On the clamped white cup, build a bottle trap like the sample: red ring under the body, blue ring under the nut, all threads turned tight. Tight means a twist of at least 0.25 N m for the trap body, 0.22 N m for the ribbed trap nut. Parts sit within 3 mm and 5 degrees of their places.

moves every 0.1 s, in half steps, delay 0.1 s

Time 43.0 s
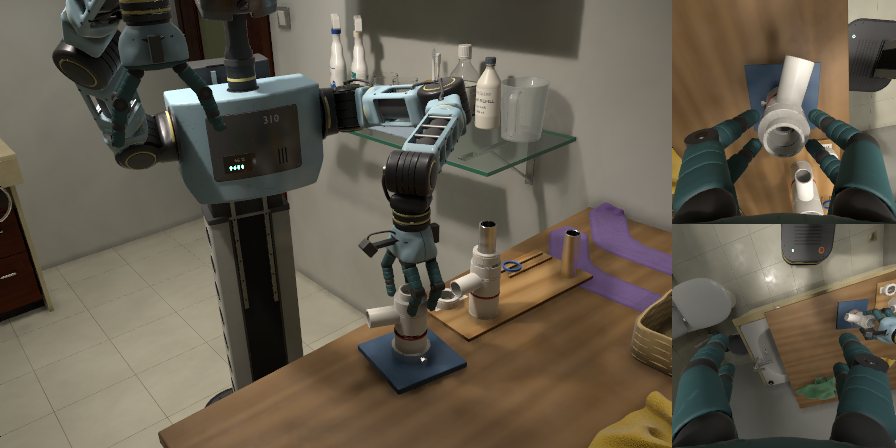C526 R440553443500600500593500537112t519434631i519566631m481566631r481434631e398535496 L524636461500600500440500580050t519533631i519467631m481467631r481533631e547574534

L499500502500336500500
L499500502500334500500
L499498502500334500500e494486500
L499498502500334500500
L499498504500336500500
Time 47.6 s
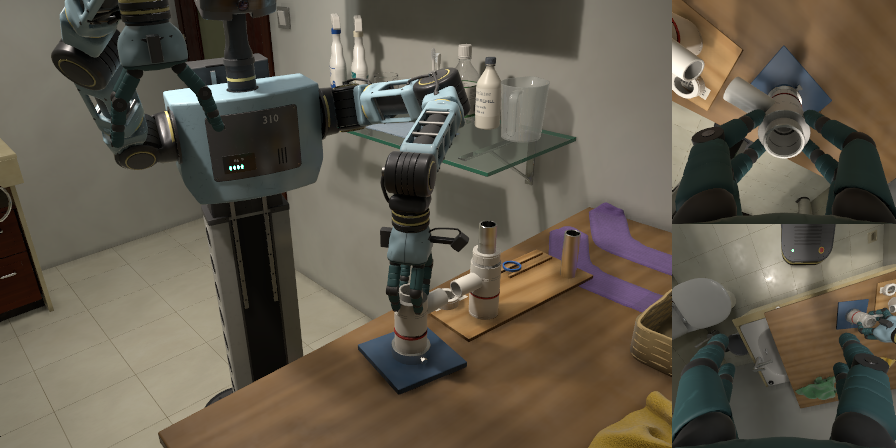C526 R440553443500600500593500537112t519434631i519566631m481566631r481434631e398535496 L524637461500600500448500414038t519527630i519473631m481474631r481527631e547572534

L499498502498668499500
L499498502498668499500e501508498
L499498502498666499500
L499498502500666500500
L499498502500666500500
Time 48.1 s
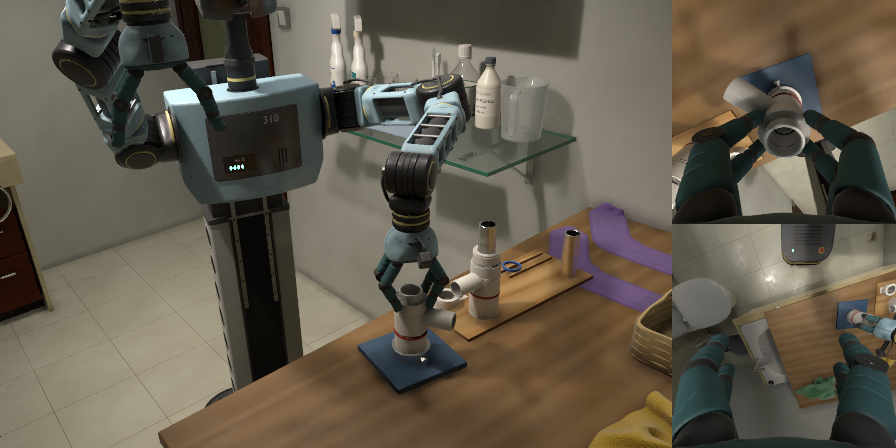C526 R441553443500600500593500537112t519434631i519566631m481566631r481434631e398535496 L524637461500600500400500506038t519527630i519473631m481474631r481527631e547574534

L499498502500668500500
L499498502500668500500t500486496i501524492m501523492r501476492
L499496502498668499500t500494498i500511497m500510497r500489497
L499496504500666500500t500501500i500499500m500499500r500501500
L499498504500632500500t500502500i500497500m500497500r500502500
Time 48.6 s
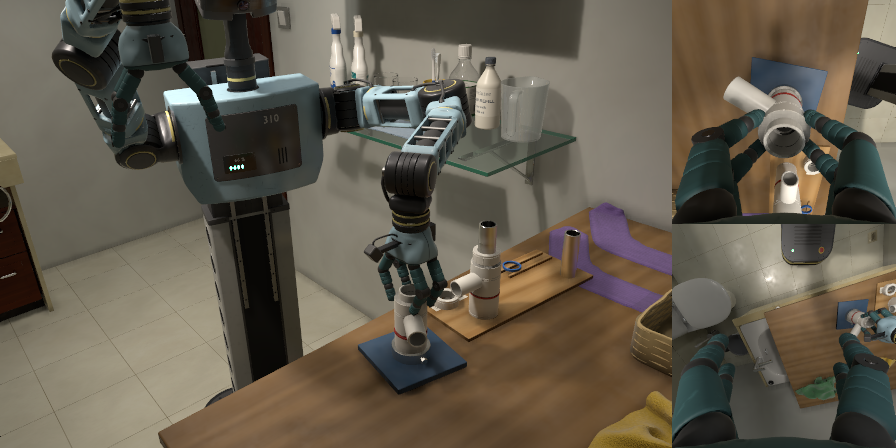C526 R441553443500600500593500537112t519434631i519566631m481566631r481434631e398535496 L524637461500600500460500591039t519528630i519473631m481473631r481527631e548576534

L499498504500586500500t500504500i500496500m500496500r500504500
Li500497500m500497500
Lm500497500
hold
Li500499500m500498500r500502500
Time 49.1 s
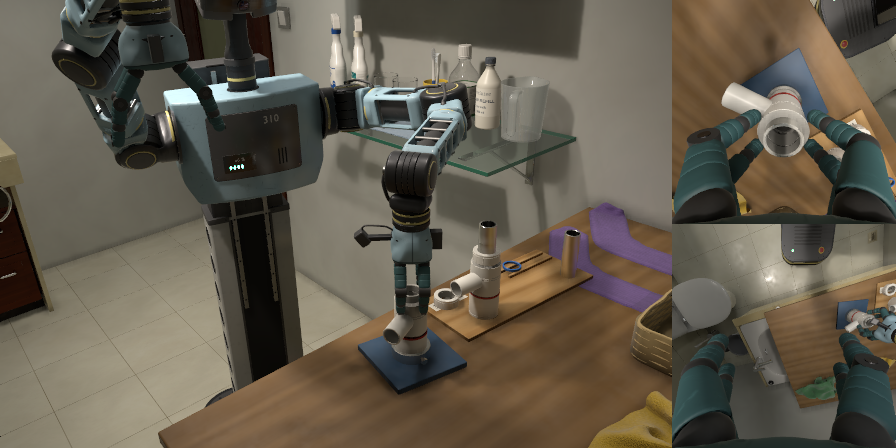C526 R440553443500600500593500537112t519434631i519566631m481566631r481434631e398535496 L524637461500600500507500600048t519532630i519468631m481469631r481531631e548577534

L499498502500498500500i500499500
L499498502500466500500t500501501e495492496
L499498502500418500500i500499500
L499498502500376500500i500499500
L498498501500350500500
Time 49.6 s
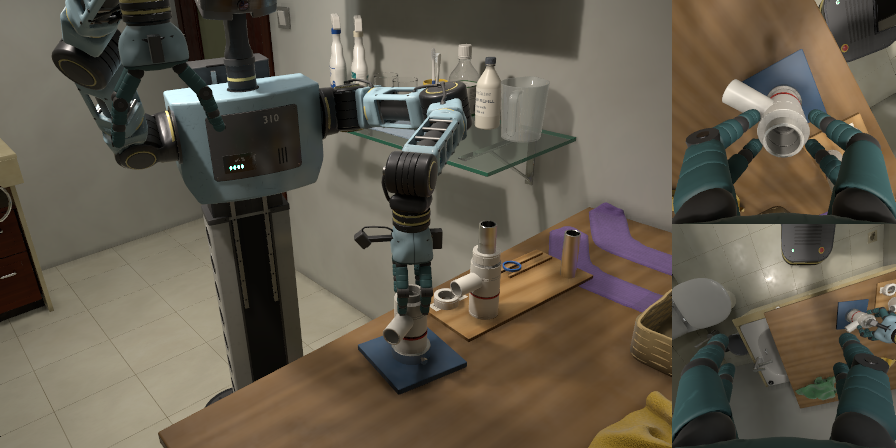C526 R441553443500600500593500537112t519434631i519566631m481566631r481434631e398535496 L524637461500600500486500599050t519533631i519467631m481467631r481533631e548576534

L499498502500340500500m500499500
L499498502499336502500
L499498504499336502500e495488496
L499500504499336502500
L499498504500336500500
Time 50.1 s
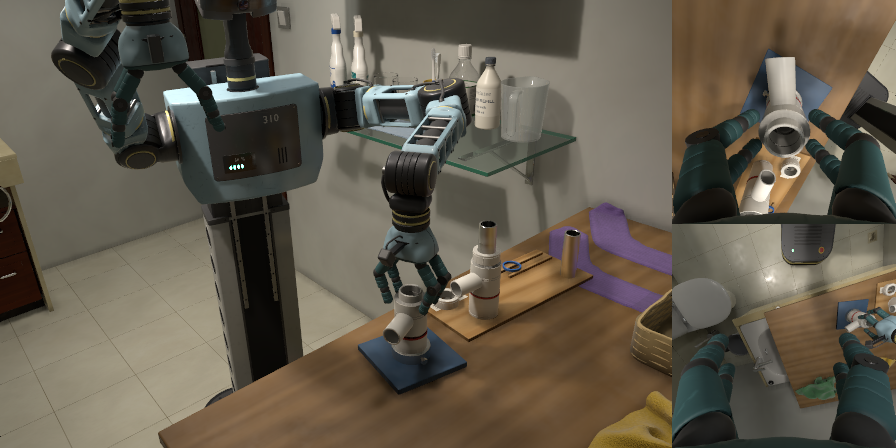C526 R440553443500600500593500537112t519434631i519566631m481566631r481434631e398535496 L524637461500600500407500538050t519533631i519467631m481467631r481533631e548574534

L499498502500334500500
L499498502500334500500
L499498502500334500500
L499500502500336500500e492488498
L499500502499336502500
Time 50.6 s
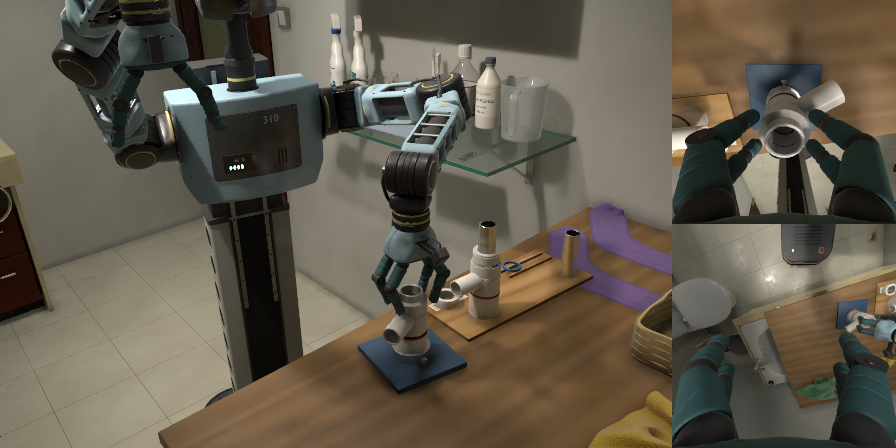C526 R440553443500600500593500537112t519434631i519566631m481566631r481434631e398535496 L524637461500600500423500437050t519533631i519467631m481467631r481533631e547572534

L499498504499336502500
L499498504499334502500
L499498504502334501500e489486495
L499500502502334501500
L499498502502336501500
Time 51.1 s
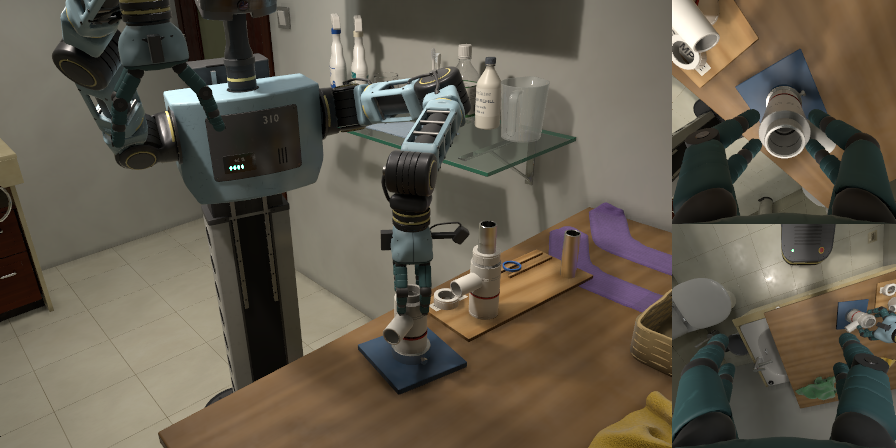C526 R441553443500600500593500537112t519434631i519566631m481566631r481434631e398535496 L524637461500600499519499402050t519533631i519467631m481467631r481533631e546569534

L498498501500336500500
L499498502500334500500e487482496
L499498502499334502500
L499498502499334502500
L499498502499336502500
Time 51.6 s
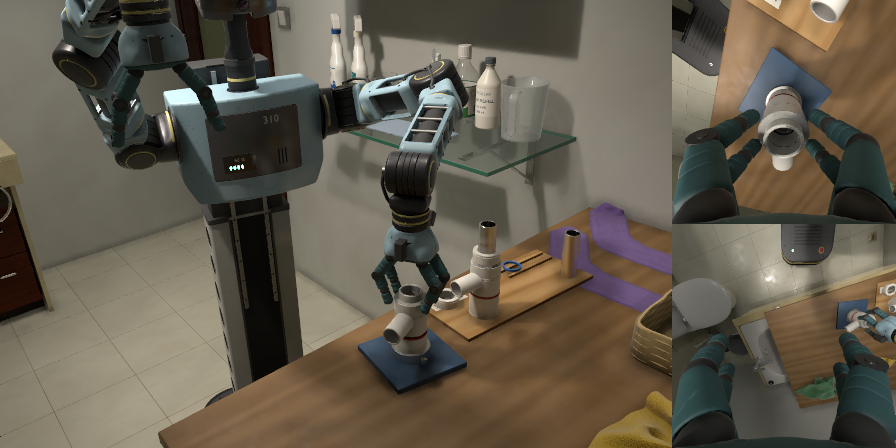C526 R440553443500600500593500537112t519434631i519566631m481566631r481434631e398535496 L524637461500600499595500470050t519533631i519467631m481467631r481533631e544566534

L499498502502336501500
L499498502502336501500t499498500i500502500m500502500r500498500e483482495
L499498502500364500500t499495500i500505500m500505500r500495500
L499500504500402500500t500495500
L499498504500444500500t500495500i500505500m500505500r500495500
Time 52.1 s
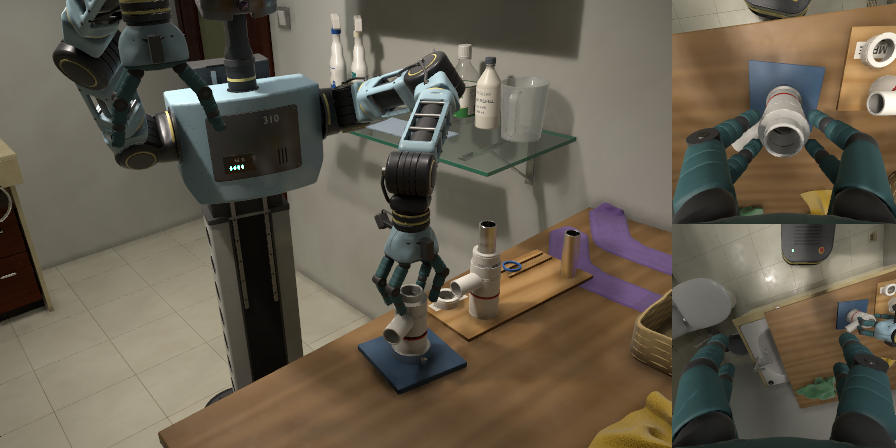C526 R440553443500600500593500537112t519434631i519566631m481566631r481434631e398535496 L524637461500600500576500566045t518530631i519470631m481469631r481530631e542563534

Lt500501500i500500501m500505500r500496500
Lt500494498i500509498m500510498r500491498
Lt500485496i500523493m500523494r500478494
Lt500477492i500535486m500534486r500466486
Li500533486
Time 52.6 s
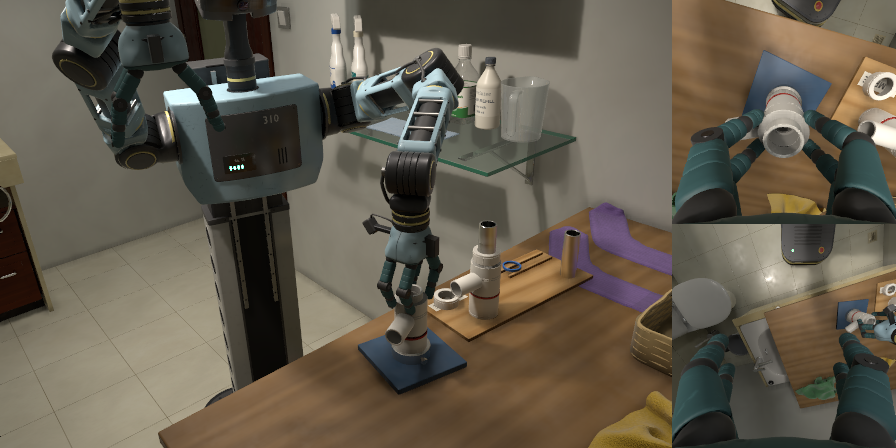C526 R440553443500600500593500537112t519434631i519566631m481566631r481434631e398535496 L524637461500600500563500578037t519526630i519473631m481473631r481527631e542562534

Lt500481494i500530488m500530488r500471488
L499498502500534500500t500483495i500527490m500527490r500473490
L499498502500582500500t499484496m500526491r500474491
L499498502500626500500t499485496i500526491m500525491r500475491
L499498502498652499500i500525491
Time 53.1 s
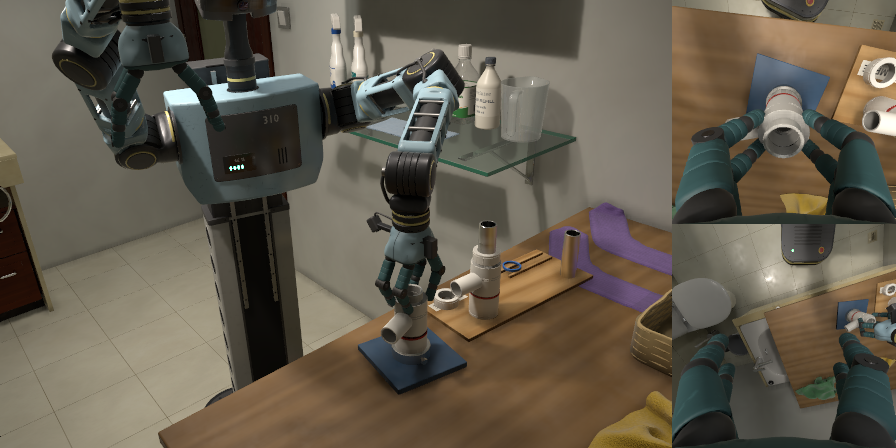C526 R440553443500600500593500537112t519434631i519566631m481566631r481434631e398535496 L524637461500600500583500555037t519526630i519473631m481473631r481526631e543563534

L499498502498662499500t499485496i500524492m500524492r500476492
L499498502498666499500
L499498502500666500500t500486496r500477492e505518497
L499498502501666498500r500476492
L499498502499666498500
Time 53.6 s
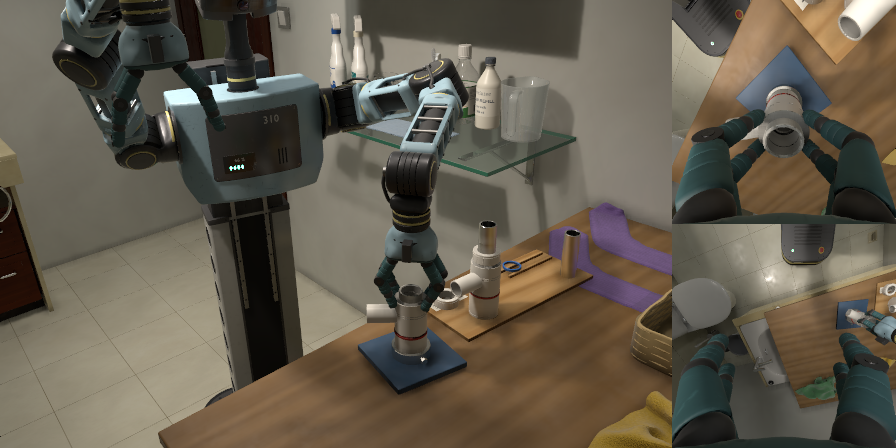C526 R441553443500600500593500537112t519434631i519566631m481566631r481434631e398535496 L524637461499600500589500454037t519526630i519473631m481473631r481527631e545567534

L499498504498668499500
L499498504498668499500
L499498504500668500500
L499498504498666499500
L499498504499666498500e501512496
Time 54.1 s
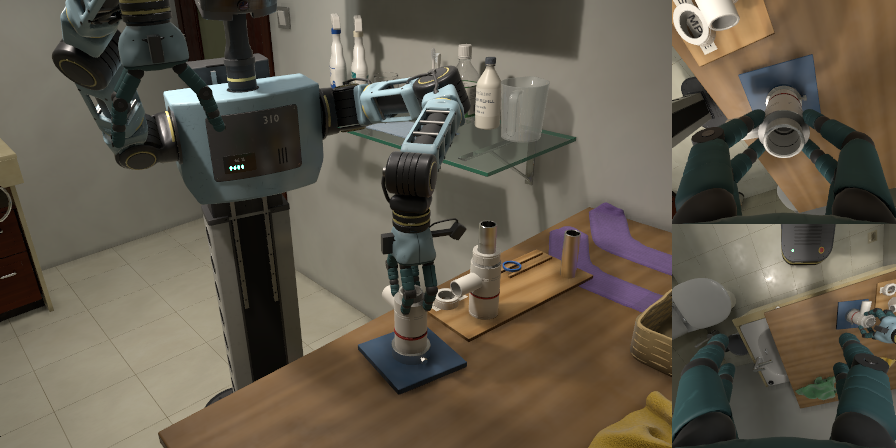C526 R440553443500600500593500537112t519434631i519566631m481566631r481434631e398535496 L524637461499600500500500400037t519526630i519473631m481473631r481527631e546571534

L499498504498668499500
L499498504498668499500
L499498504500668500500
L499498504498668499500
L499498504498666499500
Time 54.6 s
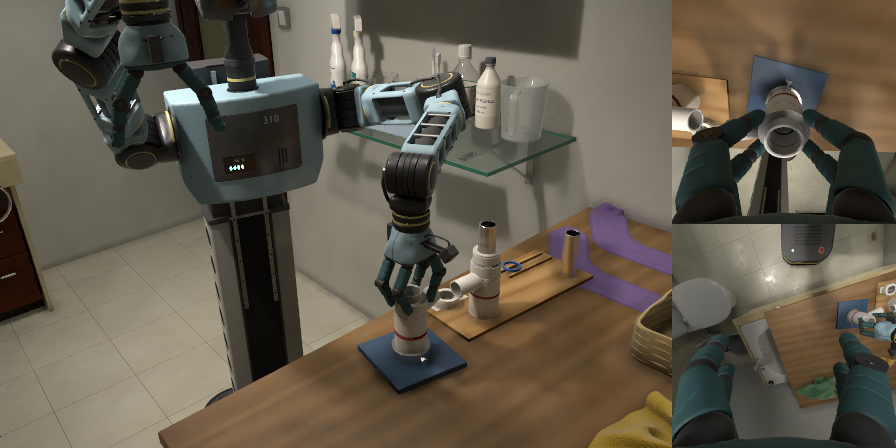C526 R440553443500600500593500537112t519434631i519566631m481566631r481434631e398535496 L524637461500600500411500454037t519526630i519473631m481473631r481527631e547573534

L499498504498666499500e501508498
L499498502498666499500
L501498502500668500500t499486496i501523492m501523492
L501498502500668500500
L501498502498668499500t499488497i501521493m501521493r501479493
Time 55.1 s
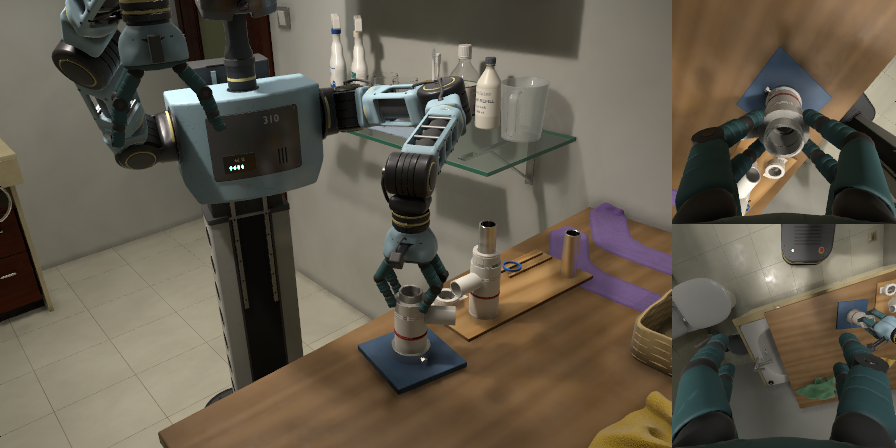C526 R440553443500600500593500537112t519434631i519566631m481566631r481434631e398535496 L524637461500600500418500557037t519526630i519473631m481473631r481527631e548575534

L499498502498668499500t500494499i500510498m500510498r500490498
L501498502498666499500t500501500i500499500m500499500r500501500
L499498504500632500500t500502500i500497500m500497500r500502500
L499498502500586500500t500504500i500496500m500496500r500504500
L499498502t500504500i500496500m500496500r500504500
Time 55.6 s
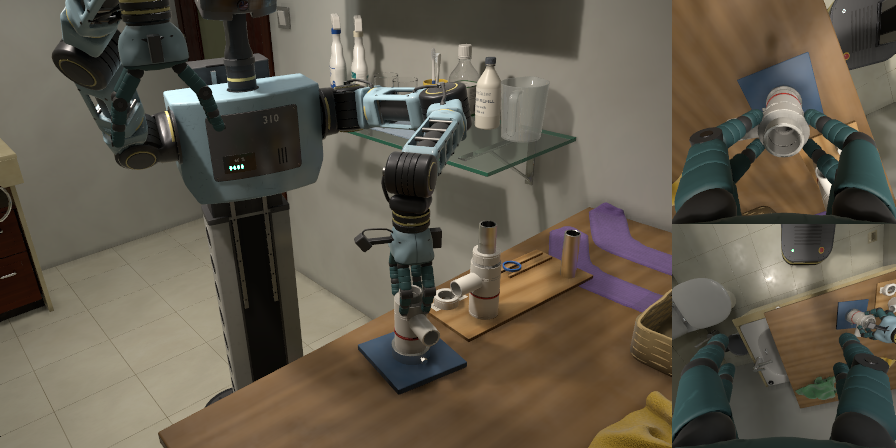C526 R440553443500600500593500537112t519434631i519566631m481566631r481434631e398535496 L524637461499600500500500600043t519529631i519470631m481470631r481530631e548577534

hold
hold
Lt500501500
L499500504500498500500t499501500m500499500r500501500
L499500502500466500500e495492496
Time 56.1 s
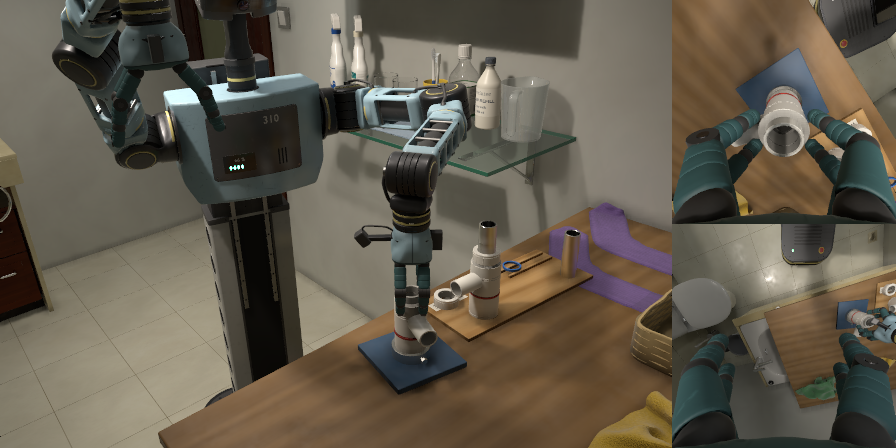C526 R440553443500600500593500537112t519434631i519566631m481566631r481434631e398535496 L524637461499600500507500600049t519532631i519467631m481467631r481532631e548577534

L499500502500418500500t499501500
L499498502500376500500
L499498504500352500500
L499498504500342500500
L499498502500338500500
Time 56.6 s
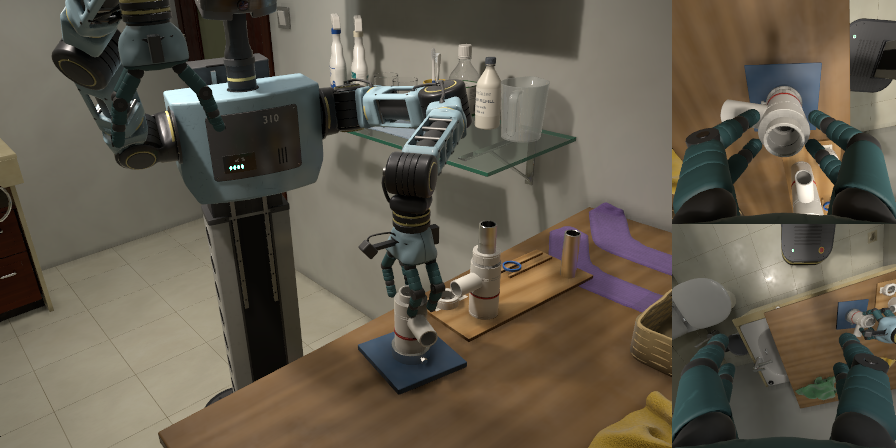C526 R440553443500600500593500537112t519434631i519566631m481566631r481434631e398535496 L524637461500600500440500580050t518533631i519467631m481467631r481533631e548576534

L499498502500336500500
L499498502500336500500e493488496
L499498502499336502500
L499498502499336502500
L499500504500336500500
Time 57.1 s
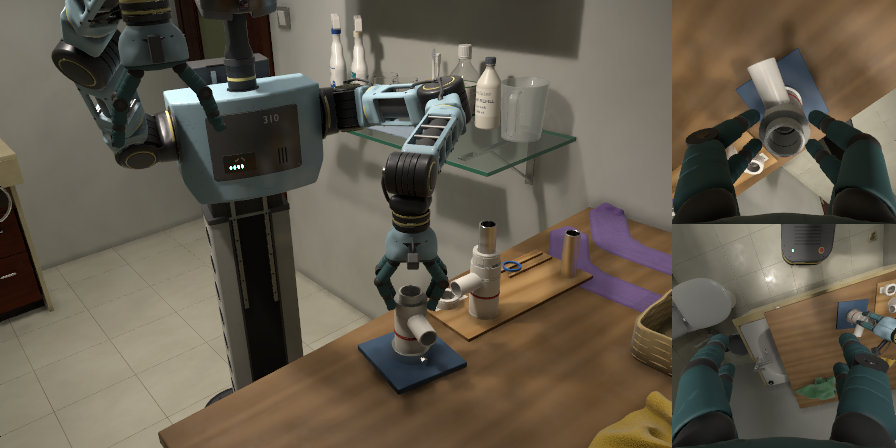C526 R440553443500600500593500537112t519434631i519566631m481566631r481434631e398535496 L524637461500600499401500487050t518533631i519467631m481467631r481533631e548574534

L499498504500336500500
L499498502500336500500e491486495
L499498502500336500500
L498498501499336502500
L499498504499336502500
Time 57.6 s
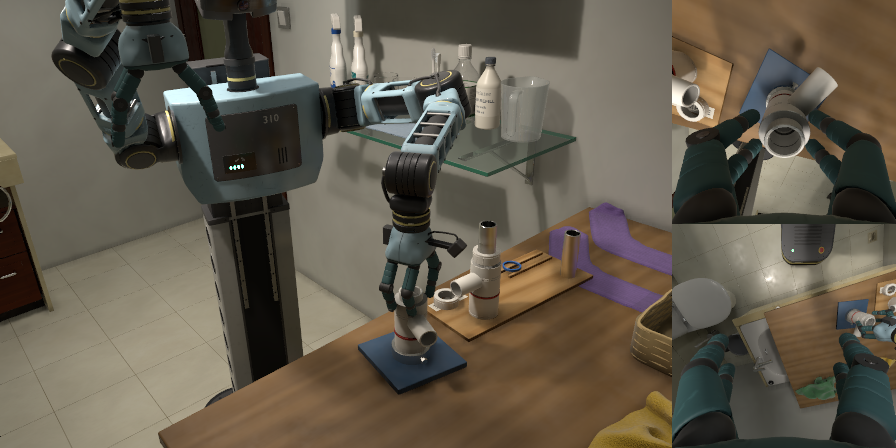C526 R440553443500600500593500537112t519434631i519566631m481566631r481434631e398535496 L524637461500600499464499407050t518533631i519467631m481467631r481533631e547571534

L499498502499336502500
L499500504502336501500e488484497
L499500502502336501500
L499498502502336501500
L499498502500336500500
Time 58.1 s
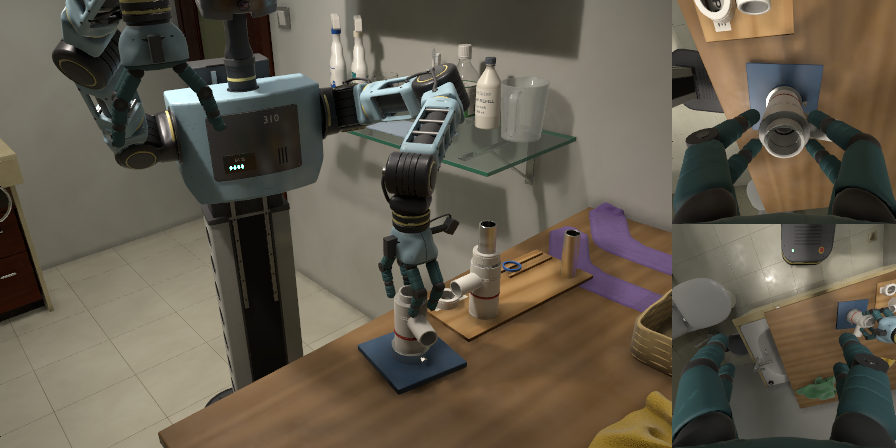C526 R440553443500600500593500537112t519434631i519566631m481566631r481434631e398535496 L524637461500600500565500424050t518533631i519467631m481467631r481533631e545568534

L499498502500336500500t500498500i500502500m500502500r500498500
L499498504500364500500t500495500i500505500m500505500r500495500
L499500502499404502500
L499498502499444502500t500496500i500505500m500505500r500495500
Lt500499500i500502500m500502500r500498500
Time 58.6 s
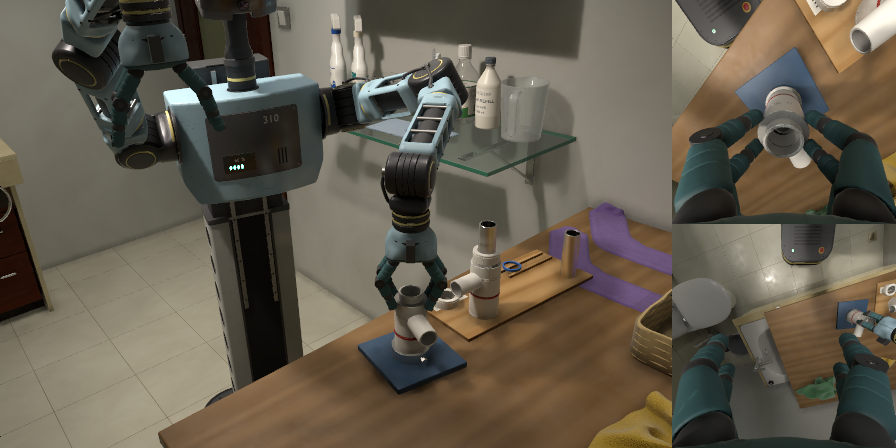C526 R440553443500600500593500537112t519434631i519566631m481566631r481434631e398535496 L524637461500600499600500495042t518529631i519471631m481470631r481529631e544566534

Lt500490498i500517496m500516496r500484496
Lt500481495i500530490m500530490r500471490
Lt500477492i500536484m500536485r500465485
Lt500479493i500533486m500534486r500467486
L499498502500502500500t500482494i500530488m500531488r500470488
